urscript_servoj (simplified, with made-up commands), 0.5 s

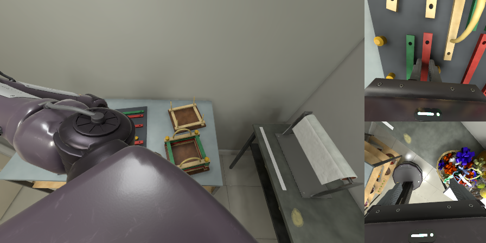R joints 0 138 13 118 -73 47 131, 381 -341 414, 0 0 -100, 0 -100 0, 110. L joints 69 125 -122 109 -40 -3 37, 92 549 31, 0 0 -100, 53 85 0, 16. Torso joints 810. Base. Head 50 52. Camera 101 60 694, 39 47 -79, 77 -64 0
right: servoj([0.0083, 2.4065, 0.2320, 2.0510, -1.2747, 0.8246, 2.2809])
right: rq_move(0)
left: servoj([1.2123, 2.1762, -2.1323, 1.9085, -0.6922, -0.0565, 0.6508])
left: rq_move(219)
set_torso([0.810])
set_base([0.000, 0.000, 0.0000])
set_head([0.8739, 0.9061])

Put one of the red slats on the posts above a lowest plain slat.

right: servoj([0.0031, 2.4065, 0.2341, 2.0505, -1.2718, 0.8220, 2.2842])
left: servoj([1.1111, 2.2531, -1.7403, 2.0737, -0.9649, 0.0077, 0.5831])
left: rq_move(255)
set_torso([0.811])
set_base([0.000, 0.000, -0.0005])
set_head([0.8718, 0.9064])
